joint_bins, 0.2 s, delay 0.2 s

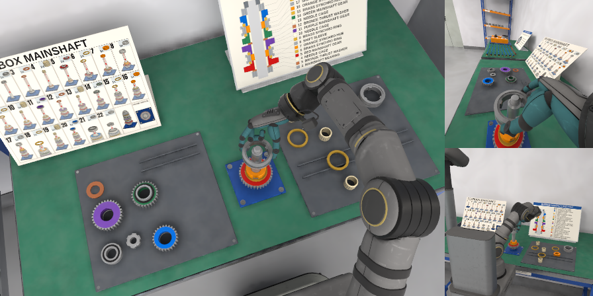R joints 37 42 30 78 28 80 -64, 483 14 174, -48 33 -81, 56 83 0, 43, tips 11 1 104, 13 74 105, 5 38 53. Torso joints 508. Base. Camera 151 165 983, 41 -9 -91, -31 -95 -5

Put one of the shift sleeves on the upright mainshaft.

127 139 126 129 126 119 121 88 128 128 128 128 128 128 128 128 128 128 128 128 128
